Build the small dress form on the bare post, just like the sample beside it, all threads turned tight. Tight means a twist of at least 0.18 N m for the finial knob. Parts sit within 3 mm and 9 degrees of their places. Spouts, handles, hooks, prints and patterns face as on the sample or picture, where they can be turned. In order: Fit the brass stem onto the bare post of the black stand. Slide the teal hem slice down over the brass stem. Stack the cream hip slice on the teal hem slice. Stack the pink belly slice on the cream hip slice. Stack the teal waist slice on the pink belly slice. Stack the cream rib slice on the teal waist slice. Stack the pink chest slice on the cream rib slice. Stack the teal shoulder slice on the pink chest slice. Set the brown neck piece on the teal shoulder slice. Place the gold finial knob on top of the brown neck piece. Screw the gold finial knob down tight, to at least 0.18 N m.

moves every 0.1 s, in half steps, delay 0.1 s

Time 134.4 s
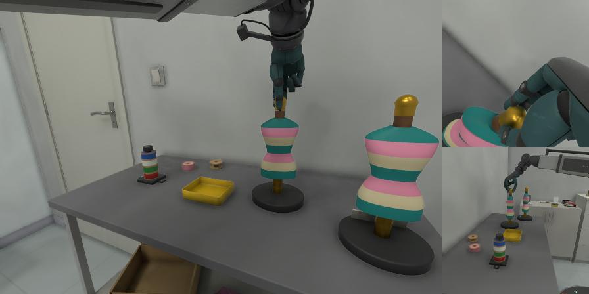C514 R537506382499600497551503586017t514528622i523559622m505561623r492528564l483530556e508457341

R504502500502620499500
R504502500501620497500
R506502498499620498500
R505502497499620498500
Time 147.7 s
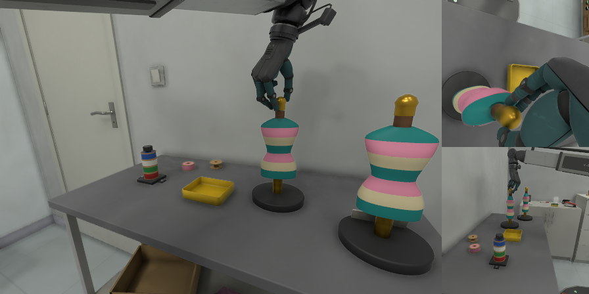C514 R536504380533588533415543469027t515523622i524565623m506566623r492531578l482532570e524451359

R497500507500568500500m500495500
R497500511500598500500m500495500
R499500513501612502500t501509498i499495499m500496498r500500499l501500500
R501502513501616502500t502517495i499491498m499493496r500499496l501499497
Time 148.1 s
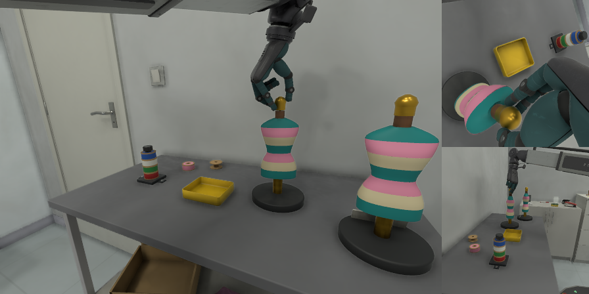C514 R536504381546589507413543524025t515524622i524565623m506563624r492531578l482532570e520451358

R506502513500616500500t502523493i498488497m499490495l502499496
R507500512500616500500t502521493r500499496
R509500511502616499500t502521493i498488497m500490496r500499496l502499496
R511502510501616497500r500499496l501499496
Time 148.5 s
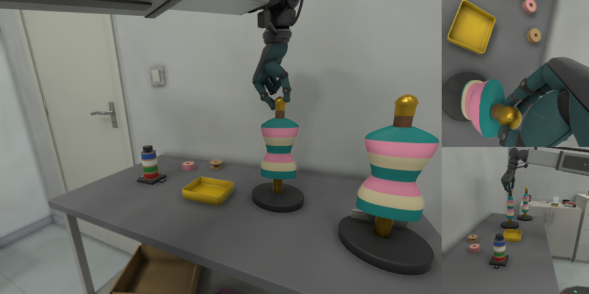C514 R537504382536589470460543581022t515526622i524564623m506562622r492530574l483531566e516451359

R511502507499616498500r500499496l501499496
R513500506500616500500r500499496l501500497
R514500503500616500500r500499496l501500497
R513502499499616498500r500499496
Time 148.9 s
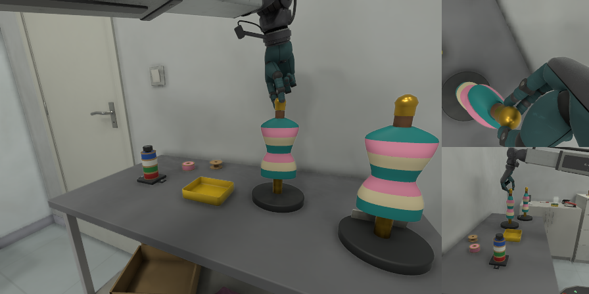C514 R538504382502588453533544584022t515526622i524563623m506562622r492529570l484530561e514451364

R512502497499616498500m499491497r500499496l500500498
R511500495499616498500
R510500494500616500500t502522493r500500496l500501499
R509500492500616500500
